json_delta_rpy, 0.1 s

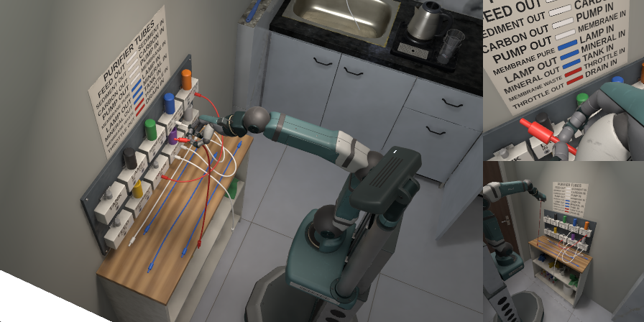R 543 98 1394, 46 63 -63, 73 -67 -14, 0, tips 18 38 107, 19 52 108, 7 45 62. Base. Camera 115 889 2517, 18 -57 -80, -92 -38 6

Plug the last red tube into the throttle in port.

{"arm": {"position": {"x": -3.7, "y": -11.0, "z": 0.3}, "rotation": {"roll": 0.7, "pitch": 3.4, "yaw": -2.1}}}
